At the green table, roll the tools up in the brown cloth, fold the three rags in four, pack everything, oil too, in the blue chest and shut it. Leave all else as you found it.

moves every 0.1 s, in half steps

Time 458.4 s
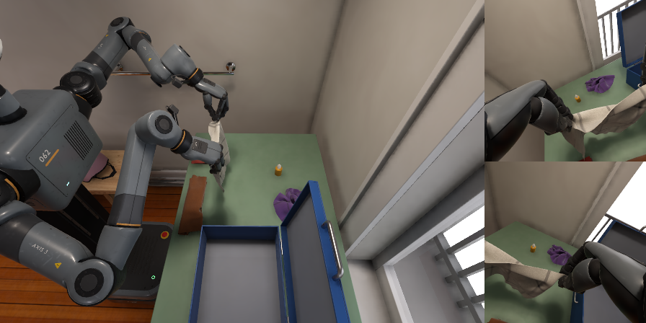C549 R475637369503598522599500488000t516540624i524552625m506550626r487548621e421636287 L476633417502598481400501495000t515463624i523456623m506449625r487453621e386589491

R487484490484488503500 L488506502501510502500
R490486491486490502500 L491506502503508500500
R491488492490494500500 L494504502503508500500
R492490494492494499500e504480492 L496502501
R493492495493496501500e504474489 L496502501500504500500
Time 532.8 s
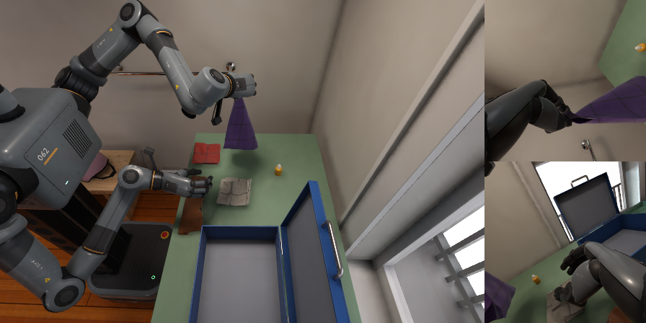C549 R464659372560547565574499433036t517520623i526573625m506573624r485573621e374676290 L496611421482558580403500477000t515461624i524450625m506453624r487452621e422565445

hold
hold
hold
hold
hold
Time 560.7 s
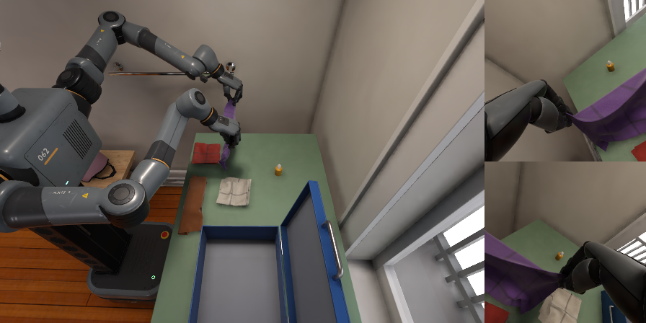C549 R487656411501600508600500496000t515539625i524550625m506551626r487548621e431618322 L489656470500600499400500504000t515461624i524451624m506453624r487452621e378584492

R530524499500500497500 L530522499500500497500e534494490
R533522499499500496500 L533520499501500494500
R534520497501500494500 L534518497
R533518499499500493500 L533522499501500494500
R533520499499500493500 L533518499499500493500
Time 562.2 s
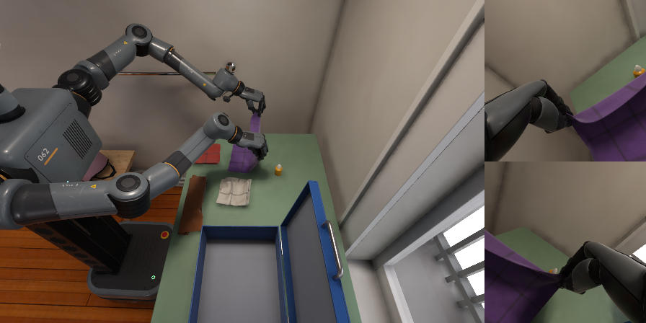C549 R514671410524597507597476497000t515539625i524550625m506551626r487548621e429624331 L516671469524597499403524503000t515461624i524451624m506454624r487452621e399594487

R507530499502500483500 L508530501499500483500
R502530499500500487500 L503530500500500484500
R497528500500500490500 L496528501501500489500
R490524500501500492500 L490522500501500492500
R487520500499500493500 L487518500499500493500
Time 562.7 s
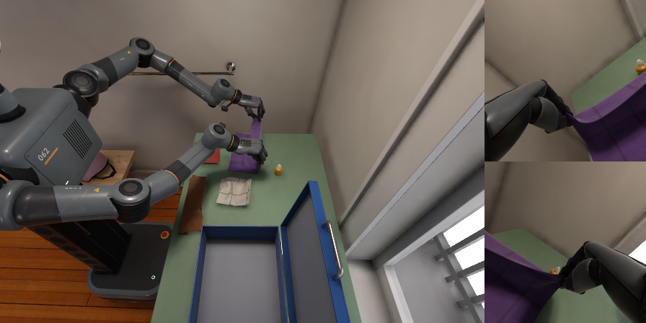C549 R514679410534594507594466497000t515539625i524550625m506551626r487548621e427629330 L516679469534594499406534503000t515461624i524451624m506454624r487452621e396607490

R486516499499500496500 L487516500
R487512500500500497500 L488512502
R492508499 L490508500500500497500
R494506499 L493506498
R496504498
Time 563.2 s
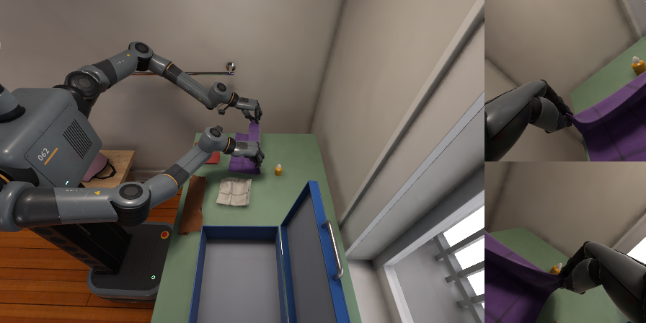C549 R511681410536593507593464497000t515539625i524550625m506551626r487548621e427631329 L513681469536593499407536503000t515461624i524451624m506454624r487452621e393612491

hold
hold
hold
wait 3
R497500500 L497500503500502500500
R494500502e503494500 L494502502
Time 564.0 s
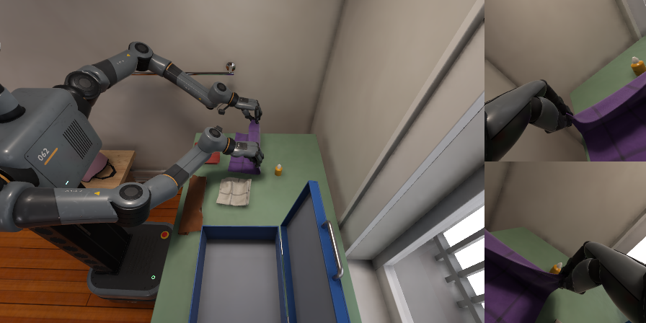C549 R511682410536593507593464497000t515539625i524550625m506551626r487548621e427631329 L513681469536593499407536504000t515461624i524451624m506454624r487452621e393612492

R487502503499502498500 L490506503500502500500
R483504504499504498500 L487508503499504498500
R477508506499504498500 L484510506499504498500
R474510506499504498500 L482514507500504500500
R472512507499504498500 L481514505499506498500
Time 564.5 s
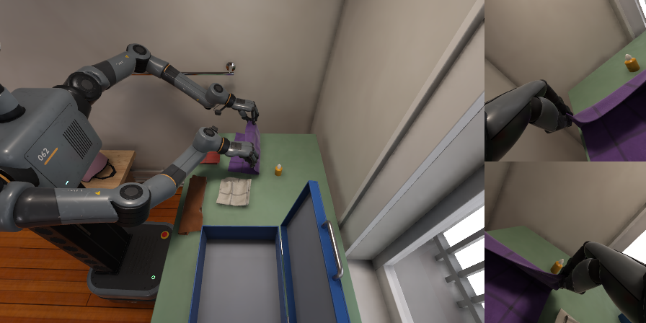C549 R506683411537593505593463494000t515539625i524550625m506551626r487548621e426632329 L509684470536593497407537507000t515461624i524451624m506454624r487452621e389614493

R472512507499504498500 L481516505500506497500
R472512507499504498500 L480518507
R472512507497504500500 L480516507499504498500
R472514507497504500500 L481516505499504498500
R472514507497504500500 L481518505
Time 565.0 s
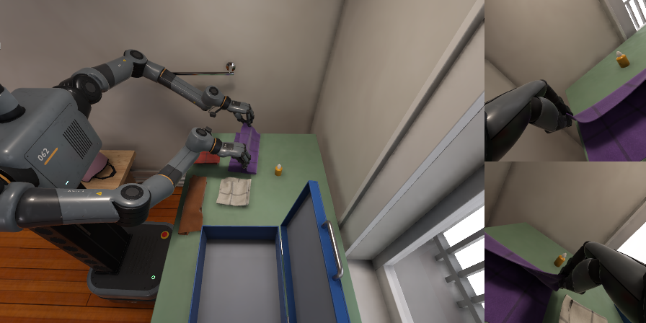C549 R498687413538592502592462491000t515539625i524550625m506551626r487548621e425635331 L503689472538592495408538510000t515461624i524451624m506454624r487452621e383620494

R474516506497504500500e495504509 L481518505502502499500
R474518506497504500500e496504511 L481518505502504499500
R474518506497504497500 L481518505
R475516505497504500500 L483518504
R477518506497502500500 L483518504
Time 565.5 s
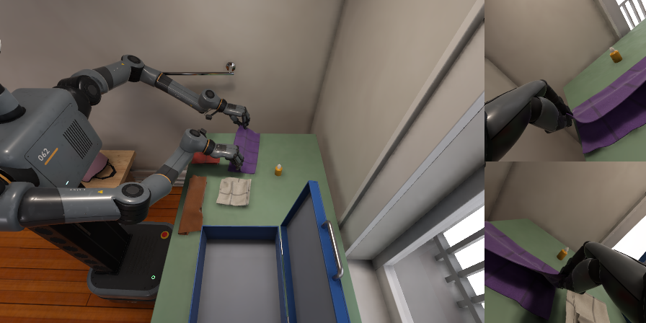C549 R491692415539592499591461489000t515539625i524550625m506551626r487548621e423637333 L498694473538592495408539511000t515461624i524451624m506454624r487452621e378626495

R475520505497502500500 L483518504
R477520504e498498510 L483518504
R478518505496500501500e502488512 L484518503
R483516504e500492510 L487516503
R486516502498502501500e496502508 L487514503
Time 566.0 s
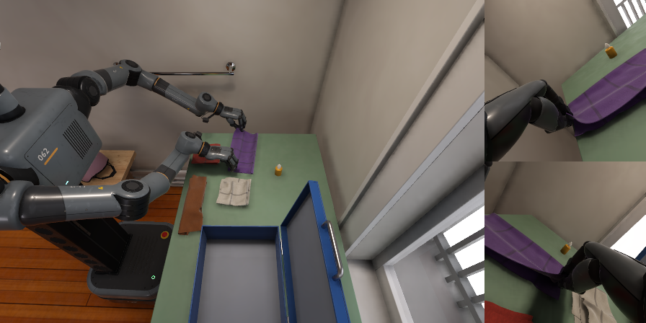C549 R486697416539592496591461489000t515539625i524550625m506551626r487548621e422637336 L494698474538592495408539511000t515461624i524451624m506454624r487452621e373631494

R490510500498502501500 L491510502
R493506501 L494506499
hold
R500502500
L500500500
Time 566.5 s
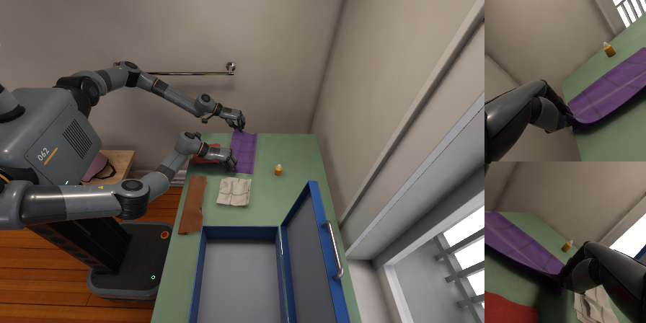C549 R485698416539592495591461489000t515539625i524550625m506551626r487548621e422638337 L493700475538592495408539511000t515461624i524451624m506454624r487452621e372632494

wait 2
L502500499
R502498499 L504500499499500498500
R504500499502500499500 L507500499
R504500499
hold
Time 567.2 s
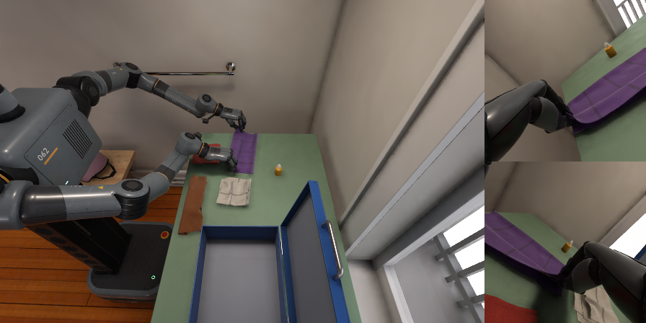C549 R486698416539592496591461489000t515539625i524550625m506551626r487548621e422638337 L494700474539592495409539511000t515461624i524451624m506454624r487452621e373633493

L502500499
hold
hold
hold
R497500500t504520493 L497498500t504482493i499510496
Rt503513495i500495498m500498498r500505500 L496498501t503489495i500504498m500498499r500495501
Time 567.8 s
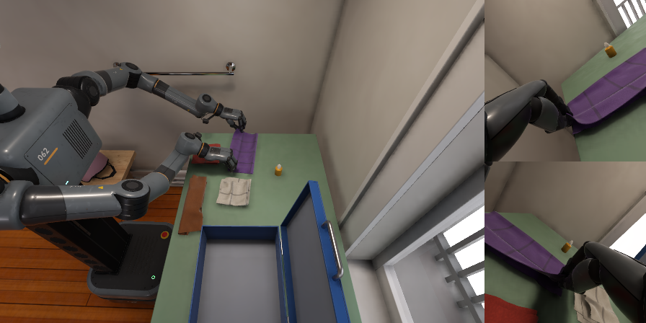C549 R485698416539592496591461489000t515539625i524550625m506551626r487548621e422638337 L494700474539592495409539511000t515461624i524451624m506454624r487452621e373633493

R494498499t502499498i501508501m500508499r499511500 L494498499t502502498i501492500m500490501r499492500
Rt502490499i501516500m500513500r499515501 L494500499t502510500i501485501m500482501r498481502
R496498501t502489499i502518500m500514500r499510500 L496500501502500499500t502513501i502482501r499486500
R496500501r499509500 L496498501t502512501i501486499m500486500r499491500
R494500499t500496500i501505499 L494498499t500505500i501495499m500495500
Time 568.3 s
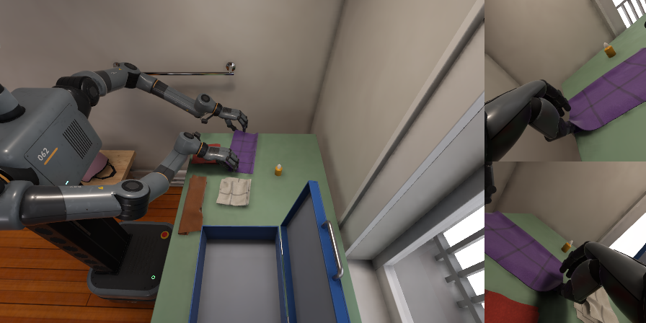C549 R484698416539592496591461489022t517527623i525567625m506566625r486564621e422638337 L493699475539592495409540511024t517473624i525433625m506433624r486434621e371633494

R494500499m500501500 L494500499t500501500
R496498501i500499500 L494500499t500499500i500502500m500501500
R496498501 L494498499t500499500
R497500500498500501500
hold
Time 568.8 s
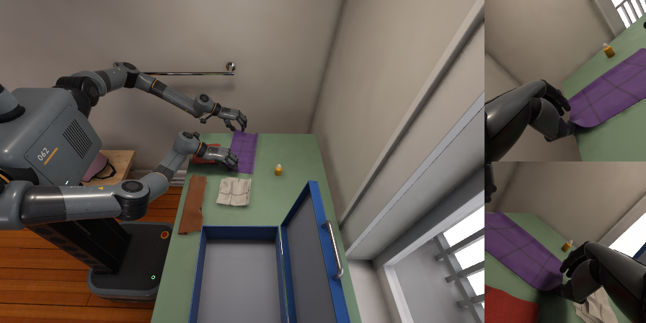C549 R483698416539592495591461489023t517527623i525566624m506566625r486567621e422638336 L492699475539592495409540511022t517473624i525434624m506434624r486434621e370633494

hold
hold
R496498501501500502500 L496500501500500503500
R491498502 L491498502501500504500
R486498502501500504500e505492496 L484496503502500506500
R480498501501500507500e508488494 L477498501502498509500
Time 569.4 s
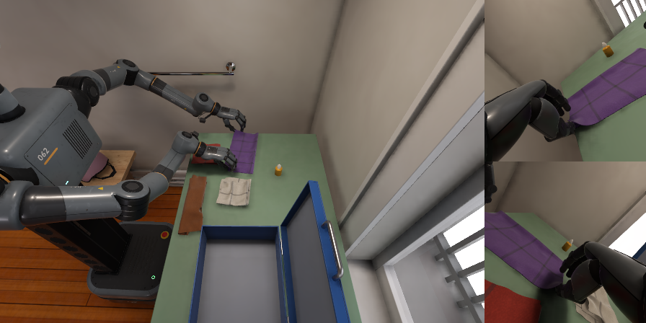C549 R481698417537593496592463489023t517527623i525566624m506566625r486567621e422638336 L490699475537593496408537512022t517473624i525434624m506434624r486434621e370629495

R477496501502500509500e508492494 L476498502500498510500
R480496501502500509500 L476498502500500510500
R482494500502500509500 L480496501500502510500
R482492500499500508500 L484492500501502507500
R486490499501500507500e506490495 L489490499501502507500
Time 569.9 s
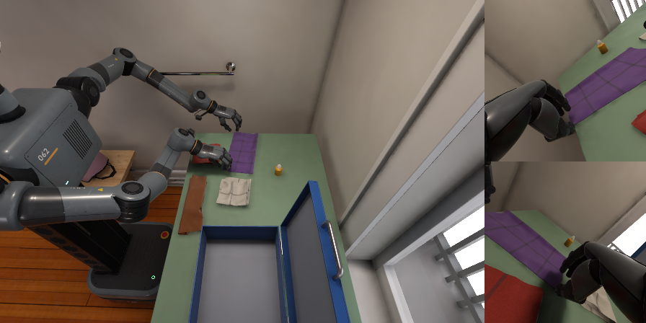C549 R476697417530595497595470488023t517527623i525566624m506566625r486567621e423637334 L484698475529596497405529512022t517473624i525434624m506434624r486434621e370619497

R486486499501500507500e509482492 L487488497502504509500
R486482496501500507500e509484490 L490480498501508507500
R488478495501500507500 L490476498501510507500
R491474492499500506500 L490474498501510507500
R491472492499500506500 L493470498501512504500
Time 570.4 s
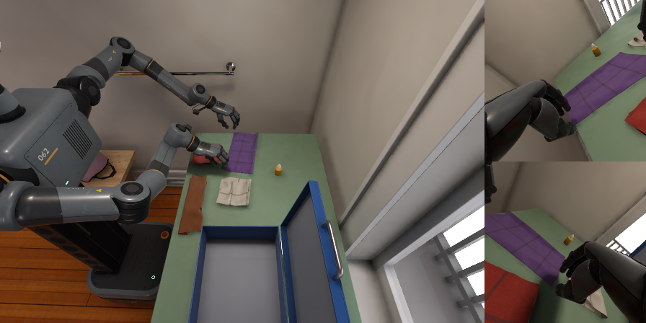C549 R472692416524597497596476488023t517527623i525566624m506566625r486567621e426633331 L481693475522597496404523519022t517473624i525434624m506434624r486434621e372608497

R492474491501500504500 L495472494501512504500
R495474491501500504500 L498472494501512504500
R498480494 L499478496501510502500
R499486496 L499488498500506500500
L499496498
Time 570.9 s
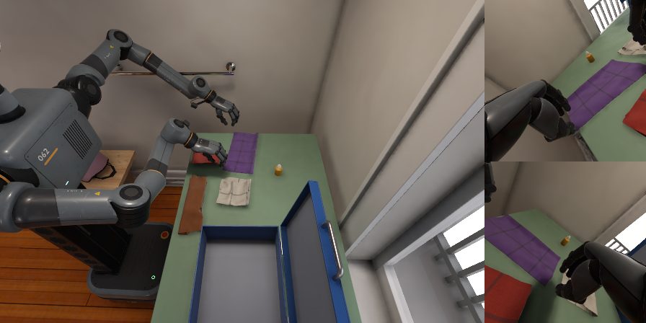C549 R471686414521598498597479488023t517527623i525566624m506566625r486567621e427631328 L480687474520598495406520528022t517473624i525434624m506434624r486434621e373602497

hold
hold
hold
R499498496501500502500t500494500i501506500m500506500r499506500 L500498500500502500500t500506500i501494500m500494500r499494500
R495494491t500489500i501512500m500511500r499511500 L500498497500506500500t500511500i501488500m500489500r499489500
R493488485500498503500t500484500i502516500m500516500r499512500 L503496495501508502500t500513500i501487500m500488500r499488500
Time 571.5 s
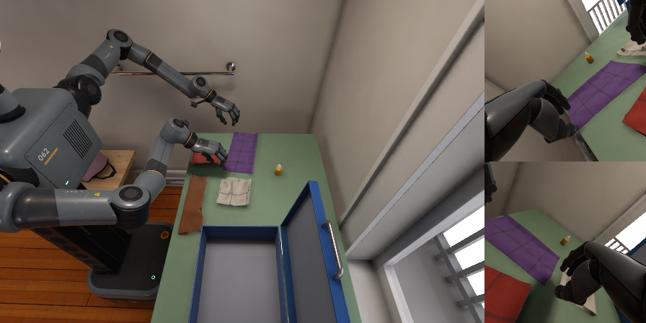C549 R470685413520598498597480488033t517522623i526572625m506572625r485572621e427631327 L480687473520598494407520530033t517478624i526428624m506428625r485428621e373602497

R491484479499498506500t500483500i502517500m500517500r499514500e508488475 L506494492501512502500m500492500r499492500
R487480469499498506500t500483500i502516500m500516500r499516500 L508494491500516503500
R483478464499498506500r499513500 L507496489500520503500
R482478463501498507500 L510494487501524502500e513520500
R482480460501496507500 L510494484501526502500
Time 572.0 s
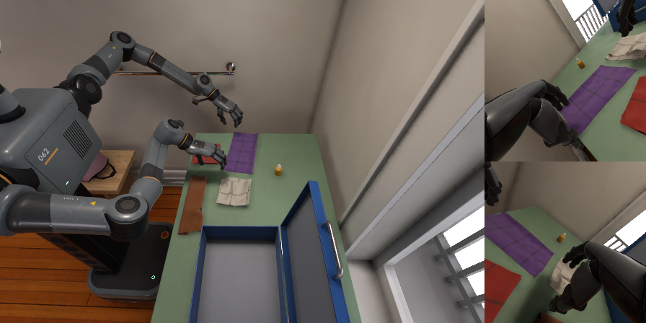C549 R466680405516599499598484490076t516500624i528593625m506593625r483593621e429629317 L482685471517598492413519545050t517487624i527420624m506420625r484420621e376604497

R482484460499496506500 L512496483501528504500
R482488460499498506500 L513494481501528504500
R481492461499498508500 L513496481503528503500
R480496460499498508500 L510498481503528503500
R481498458499498506500e495494457 L512498480501528502500
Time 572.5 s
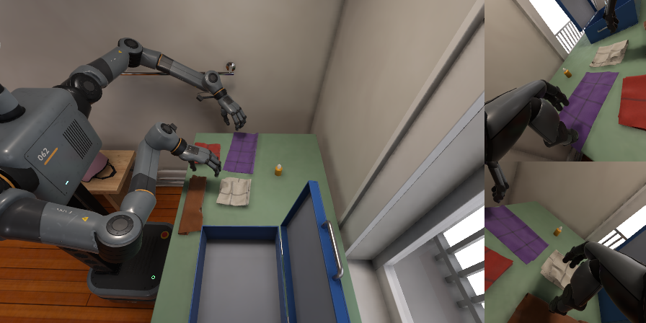C549 R461677395510600500599490493077t516500623i528593625m506593625r483593621e428629305 L485685466511599490427515566050t517487624i527420624m506420625r484420621e383610495

R481500458499498506500e495492457 L512498480501528502500
R481500458499498506500 L512498480503528503500
R480500460501498507500 L512500480504528502500
R480500460 L511500478504528502500
R480500457499498506500 L508502475503528503500
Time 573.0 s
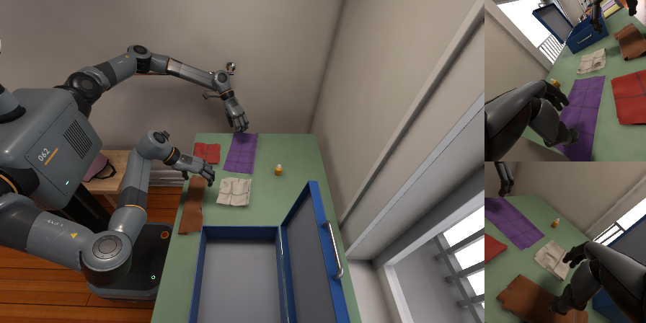C549 R455677384505600500600495495077t516500623i528593625m506593625r483593621e426628293 L488685460507599489447513584050t517487624i527420624m506420625r484420621e392615492

R480500457499498506500 L510502474503528503500
R480498460499500506500 L512504474503530500500
R482500466499500506500e488492466 L512506474504530502500
R487500472 L510508474504528502500
R491500479 L510508474504528502500
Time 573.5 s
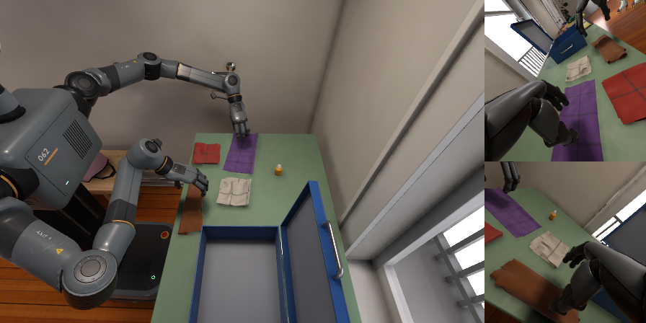C549 R450677374501600500600499496077t516500623i528593625m506593625r483593621e422627283 L491686453502600491471510595050t517487624i527420624m506420625r484420621e403620485

R493500488500500503500 L510510474504528502500
R498500494 L510510474503528500500
L509514477504528499500
L509516480504528499500
L507518481504526499500
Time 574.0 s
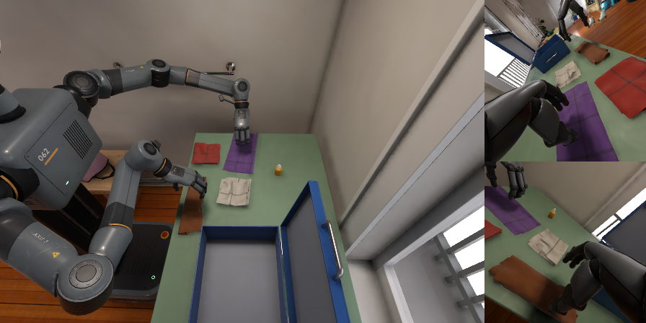C549 R449677372499600500600501496077t516500623i528593625m506593625r483593621e421627282 L493689447500600494497506600050t517487624i527420624m506420625r484420621e413623477

L506528485503524500500
L505538488503520500500
L505542491503516500500
L502540493503512500500
L502530496503508500500
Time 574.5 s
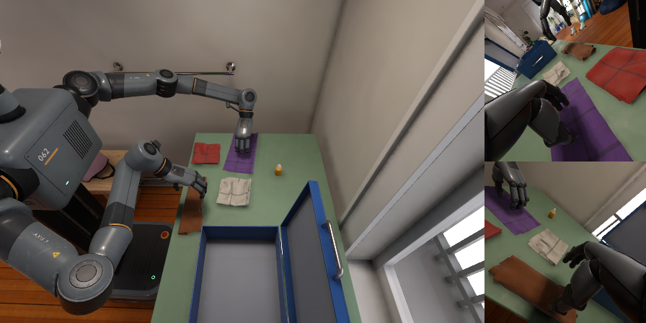C549 R450677372499600500600501496077t516500623i528593625m506593625r483593621e421627282 L495699444499600496515504599050t517487624i527420624m506420625r484420621e420629466

L500518497502506499500
hold
L500502500
hold
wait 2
L500502500
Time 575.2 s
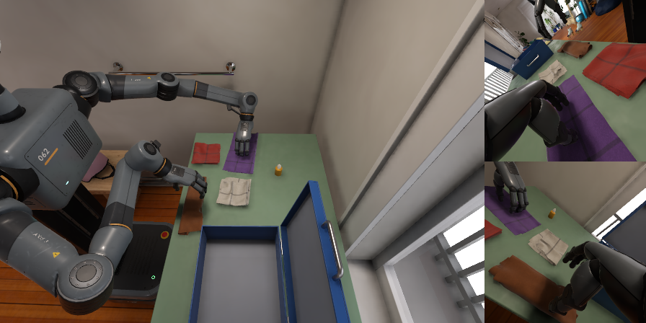C549 R450677372499600500600501496077t516500623i528593625m506593625r483593621e421627282 L495701444499600496518504598050t517487624i527420624m506420625r484420621e421630464

L500504500
L499506498
L500508500
L500508500
L500506500
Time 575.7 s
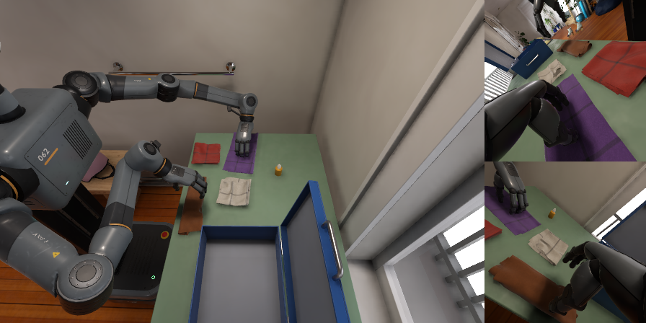C549 R449677372499600500600501496077t516500623i528593625m506593625r483593621e421627282 L495703443499600496517504598050t517487624i527420624m506420625r484420621e422631463

L500508500
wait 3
Lt499500500
hold
hold
Lt499495500i500505500m500505500r500505500
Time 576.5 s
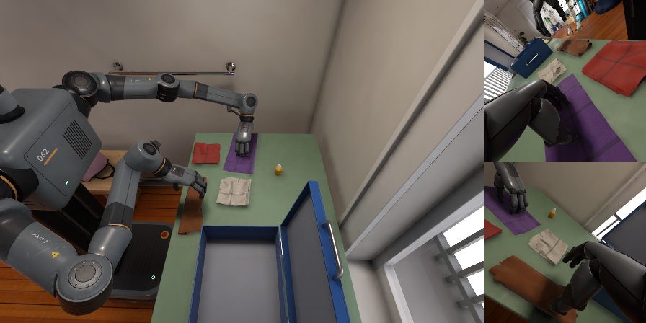C549 R449677372499600500600501496077t516500623i528593625m506593625r483593621e421627282 L495703443500600497517503598050t517486623i527420624m506420625r485421621e422631463

hold
Li500505500m500505500r500505500
L499506498t500495500i500504500m500505500r501506500
Li500504500m500505500r501506500
Lt500495500i500504500m500505500r501506500
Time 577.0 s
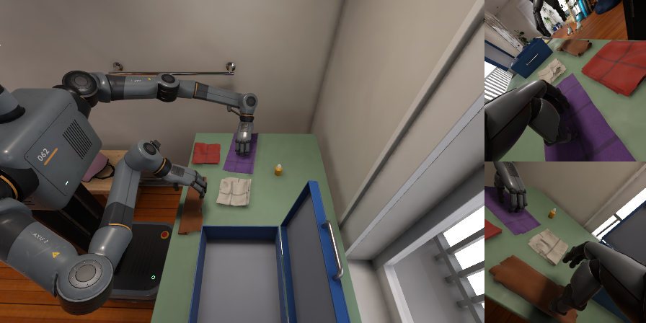C549 R449677372499600500600501496077t516500623i528593625m506593625r483593621e421627282 L495703444500600497517503598038t517483624i526428624m506429625r485430621e422631463

Lt500495500i500504500m500505500r501506500
Lt500495500i500504500m500505500r501506500
Lt500494500i500504500m500505500r501506500
Lt501494500i500504500m500505500r501506499
Lt501493500i500504500m500505500r501506499
